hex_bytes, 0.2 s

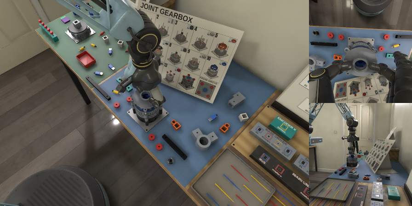R -43 616 401, 0 100 -1, -68 0 74, 39, tips 0 -32 158, 30 100 174, 0 30 160, -30 100 174. Camera 746, -2 86 52, 100 2 0

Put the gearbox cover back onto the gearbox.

80180380E800800800D7D80080080080080080080080880E800800800
